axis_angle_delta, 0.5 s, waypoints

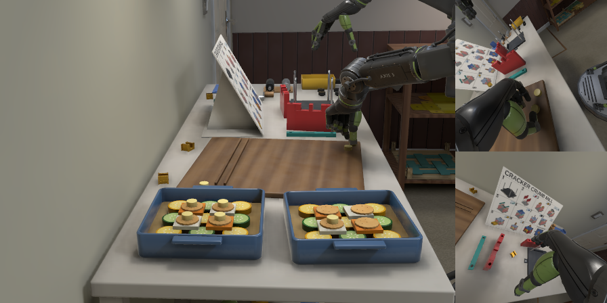R 420 71 1117, 0 0 -100, 100 0 0, 96, tips 15 -12 123, 21 106 124, 4 106 125, -13 107 122, -28 104 102. L 296 317 913, 0 -1 -100, -55 84 -1, 13, tips 17 -27 106, 18 -66 108, 6 -44 74, -10 -40 66, -21 -39 60. Base. Camera -110 1729 1367, 45 -84 -31, -88 -47 -2

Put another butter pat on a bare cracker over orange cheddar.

right rotation: 1.00 0.02 -0.07 0.1; thumb: 0.0 0.0 0.0
left position: 0.0 0.0 -2.1; rotation: 0.71 -0.70 -0.08 0.1; gripper: 0.6; thumb: 0.0 -0.4 0.0; index: 0.0 0.6 0.0; middle: 0.0 0.0 0.0; ring: 0.0 0.0 0.0; little: -0.1 0.0 -0.1
